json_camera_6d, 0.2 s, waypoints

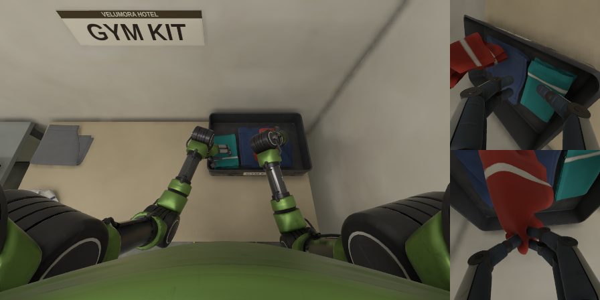R 207 -72 887, 0 -20 98, -100 0 0, 5, tips 0 -13 143, 12 10 144, -12 8 146. L -5 27 948, 60 20 78, -76 45 47, 36, tips 0 27 146, 12 -26 146, -12 -26 147. Base. Head 0 64. Camera 1028, 0 -44 -90
{"right": {"position": [0.207, -0.072, 0.887], "rotation": [-0.001, 0.979, 0.202, -1.000, -0.001, -0.002], "gripper": 0.005, "thumb": [0.000, -0.013, 0.143], "index": [0.012, 0.010, 0.144], "middle": [-0.012, 0.008, 0.146]}, "left": {"position": [-0.005, 0.027, 0.948], "rotation": [0.259, 0.869, -0.422, -0.760, 0.453, 0.466], "gripper": 0.036, "thumb": [0.000, 0.027, 0.146], "index": [0.012, -0.026, 0.146], "middle": [-0.012, -0.026, 0.147]}, "base": [0.000, 0.000, 0.000], "head": [-0.001, 1.117]}

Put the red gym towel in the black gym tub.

{"right": {"position": [0.207, -0.071, 0.887], "rotation": [-0.002, 0.979, 0.202, -1.000, -0.002, -0.002], "gripper": 0.000, "thumb": [0.000, 0.012, 0.128], "index": [0.012, -0.008, 0.135], "middle": [-0.012, -0.016, 0.133]}, "left": {"position": [-0.005, 0.027, 0.949], "rotation": [0.250, 0.871, -0.422, -0.762, 0.446, 0.469], "gripper": 0.036, "thumb": [0.000, 0.027, 0.145], "index": [0.012, -0.026, 0.146], "middle": [-0.012, -0.026, 0.146]}, "base": [0.000, -0.001, 0.000], "head": [-0.002, 1.117]}
